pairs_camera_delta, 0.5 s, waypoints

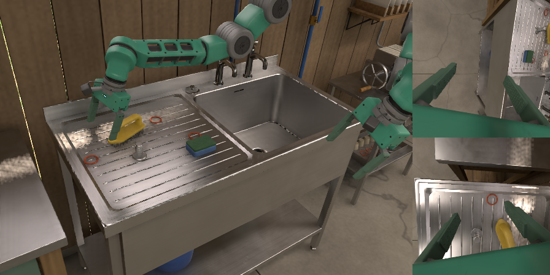R -320 -31 1128, -36 82 44, -74 -54 40, 96. L 333 42 879, -45 65 61, -37 -76 54, 104. Base. Camera 800, 6 -82 -57

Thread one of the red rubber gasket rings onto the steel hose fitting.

R: position x=-55 y=+38 z=+49 rotation rx=-12.5 ry=+19.5 rz=+25.2 grip=-33 | L: position x=+0 y=+0 z=+0 | base forward=+0 left=+0 turn_left=+0.0
